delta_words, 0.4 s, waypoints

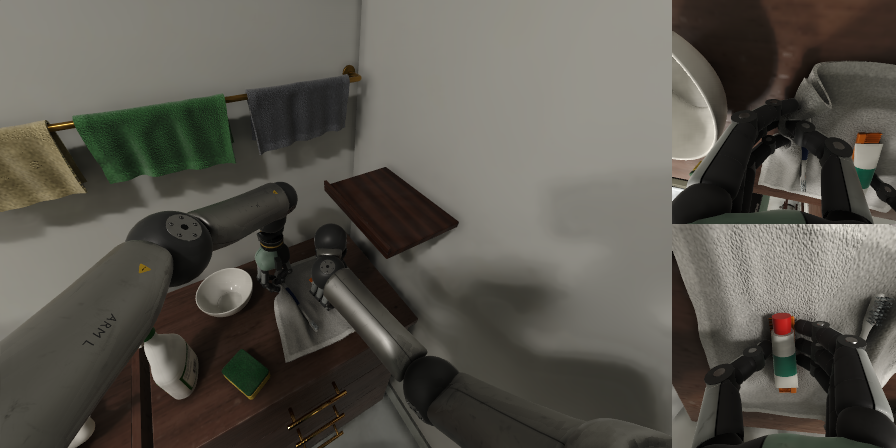R -11 685 451, 0 100 3, -74 3 -67, 24, tips 0 -22 145, 23 21 147, 0 21 147, -23 21 147. L -180 669 481, -9 99 -11, 87 13 48, 2, tips 0 10 144, 23 6 143, 0 -10 148, -23 2 144. Base. Head -8 42. Camera 706, 0 67 74, 100 0 0

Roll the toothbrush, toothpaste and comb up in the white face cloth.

R left 15 near 9 cw 3 close 2t500501500i500498500m500499500r500500500 L right 0 close 2t500488494i500501499m500511495r500501499 B500500500
